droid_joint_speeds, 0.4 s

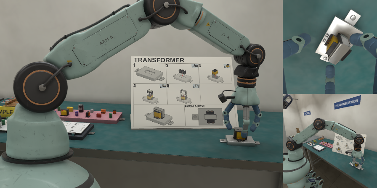R joints 62 49 66 10 61 -62, 280 -561 57, 0 0 -100, 100 -7 0, 70, tips 0 -42 147, 37 23 147, -37 22 146. Torso joints 208. Base. Camera -743 -314 412, 97 9 -23, 10 -100 1

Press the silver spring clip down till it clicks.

[0.01, -0.08, -0.04, -0.01, 0.11, 0.01, 0.52, 0.000, 0.000, 0.000, 0.000, 0.000, 0.000, 0.000, 0.000, 0.000, 0.000, 0.000, 0.000, 0.000]
